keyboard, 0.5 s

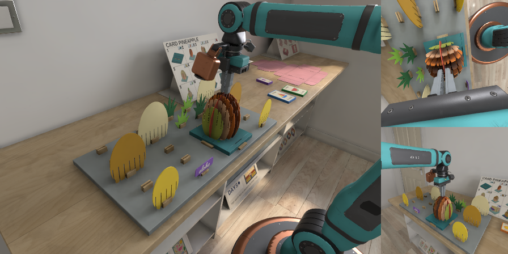R 140 313 747, 0 100 0, 76 0 -66, 6. Camera 520, 3 53 84, 100 -6 0

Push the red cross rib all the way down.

> d8 r1 s7 z2
